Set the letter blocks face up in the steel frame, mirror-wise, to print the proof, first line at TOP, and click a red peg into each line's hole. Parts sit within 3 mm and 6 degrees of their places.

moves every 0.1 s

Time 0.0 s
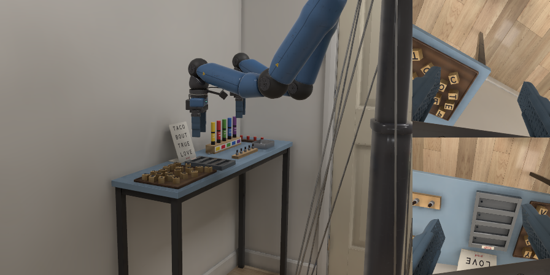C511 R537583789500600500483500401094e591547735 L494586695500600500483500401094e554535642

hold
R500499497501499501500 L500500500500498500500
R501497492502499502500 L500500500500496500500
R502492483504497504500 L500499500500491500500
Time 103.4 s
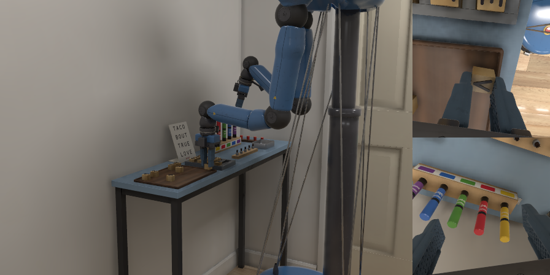C511 R537585859475595520491519402094e604572804 L501630755500600500582500443025e566571708

L502480503500509500500
L503484506500518499500
L505488508500527499500
L507492511500537500500
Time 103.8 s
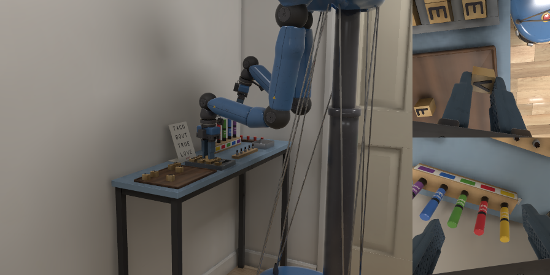C511 R537585859475595520491519402094e604572804 L502621757500600500564500424025e566571709

L508495513500544500500
L508497514500546500500
L508499513500546500500
L508500513500546500500
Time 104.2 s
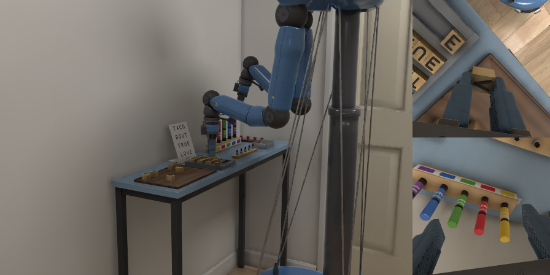C511 R537585859475595520491519402094e604572804 L506620763500600500502500400025e566571711

L508500514500546500500
L508500514500546500500
L508500514500546500500
L508500514500547500500
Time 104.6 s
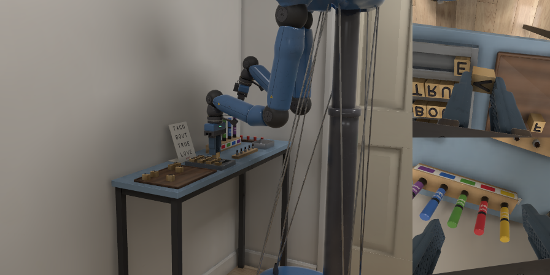C511 R537585859475595520491519402094e604572804 L509620769500600500437500423025e565570713

L508499513500547500500
L508499513500546500500
L509500514500546500500
L508501514500546500500
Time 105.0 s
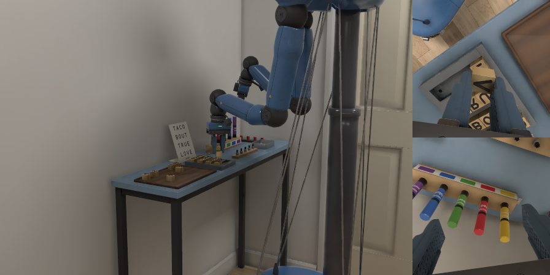C511 R537585859475595520491519402094e604572804 L513620775500600500402500483025e565570715

L508502513500545500500
L507504511500539500500
L505506508500531499500
L503508505500520499500
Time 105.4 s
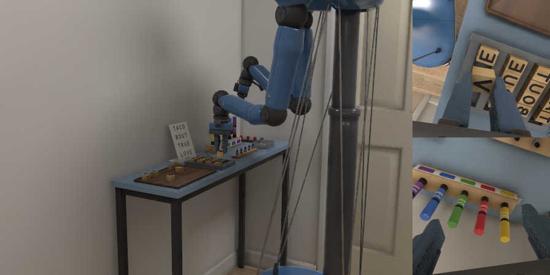C511 R537585859475595520491519402094e604572804 L516622780500600500408500540025e564570717

L502509503501511500500
L501506502
L501502500500501500500
hold
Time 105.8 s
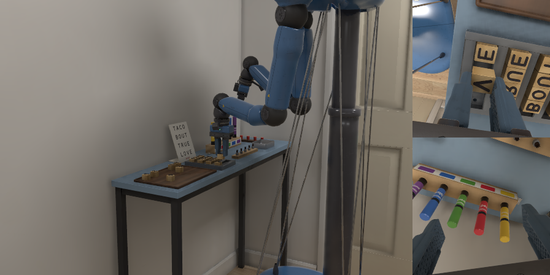C511 R537585859475595520491519402094e604572804 L516625781500600500413500549025e564570717

hold
L499505500
L499511500
L499513499
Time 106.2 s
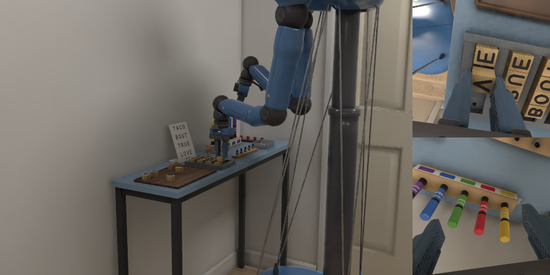C511 R537585859475595520491519402094e604572804 L516627781500600500413500549025e564570717

L499512499
L499510499
L500508498500500500510
L500508499500500500508
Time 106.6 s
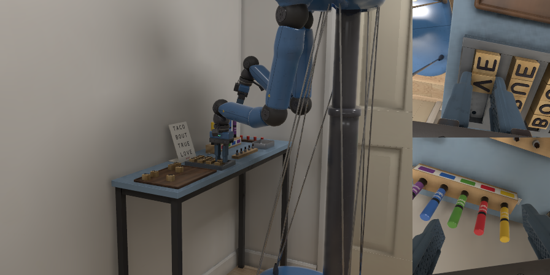C511 R537584859475595520491519402094e604572804 L516631781500600500413500549025e564570717

L499504500
hold
hold
hold
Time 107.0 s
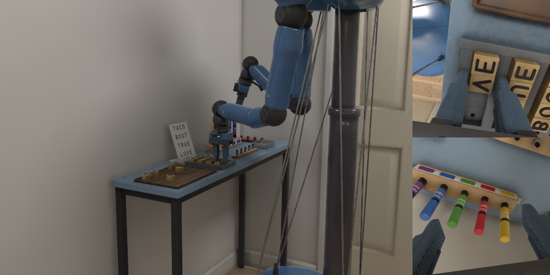C511 R537585859475595520491519402094e604572804 L516632781500600500413500549033e564570717

hold
hold
hold
L500492500
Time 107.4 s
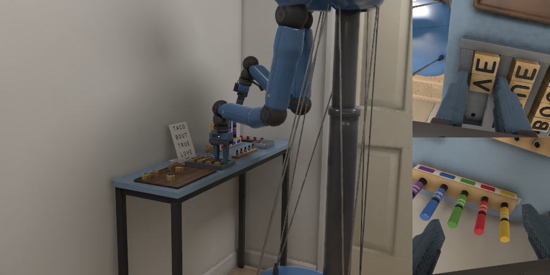C511 R537585859475595520491519402094e604572804 L516632781500600500413500549033e564570717

L500485499
L497484496
L492487491
L484490482
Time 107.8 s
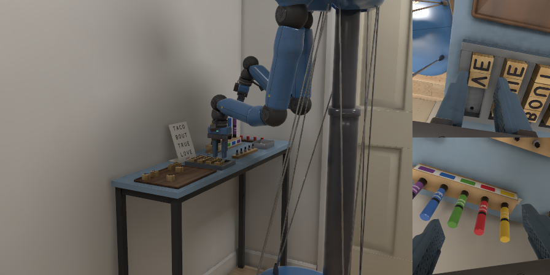C511 R537585859475595520491519402094e604572804 L513625778500600500413500549033e564570716

L476493472
L467495464
L461497458
L460499455
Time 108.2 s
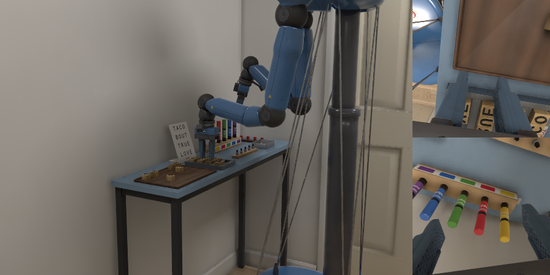C511 R537585859475595520491519402094e604572804 L498624761501600501413500549033e562570713

L460499454
L459499454499499501500
L459500455
L459501455
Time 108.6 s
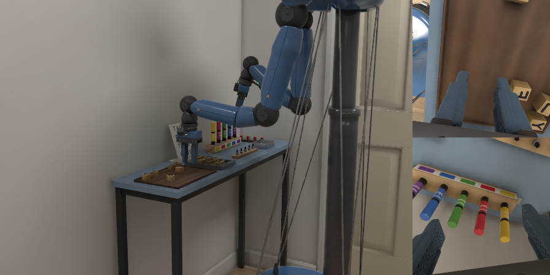C511 R537585859475595520491519402094e604572804 L481624741500600500413500549033e556569711

L460502456
L465504462
L472506470
L482508481
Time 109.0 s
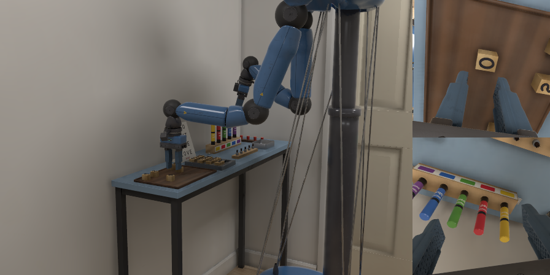C511 R537585859475595520491519402094e604572804 L467626725500600500413500548033e546567709

L491509490
L496506496
hold
hold
hold
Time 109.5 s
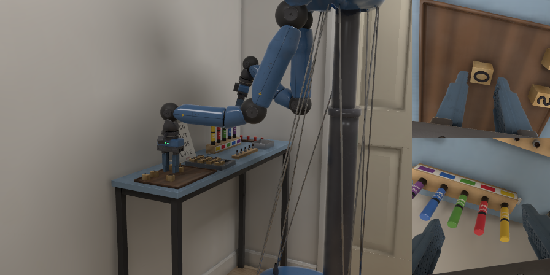C511 R537585859475595520491519402094e604572804 L466628724500600500413500549033e544566708

L501504500500499500500
L501508500
L500511500
L500511500
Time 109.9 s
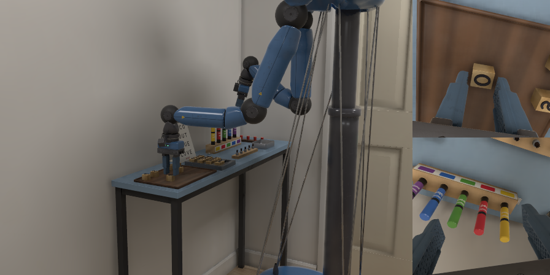C511 R537585859475595520491519402094e604572804 L466631724500600500412500548033e544566708

L500507500
hold
hold
L500499500500500500467
hold
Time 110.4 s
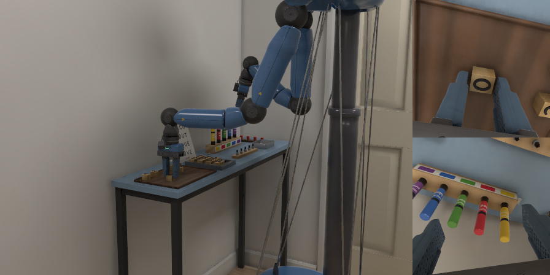C511 R537585859475595520491519402094e604572804 L466633724500600500412500548033e544566708

hold
hold
hold
hold
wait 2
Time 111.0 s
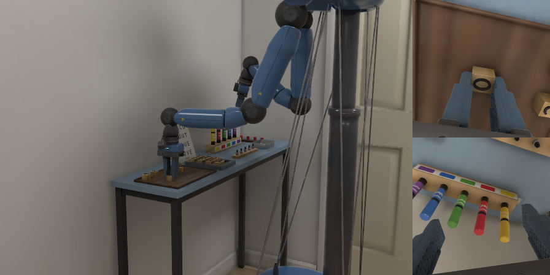C511 R537585859475595520491519402094e604572804 L466633724500600500412500548025e544566708

L500489500
L501479500
L504478504
L508481509
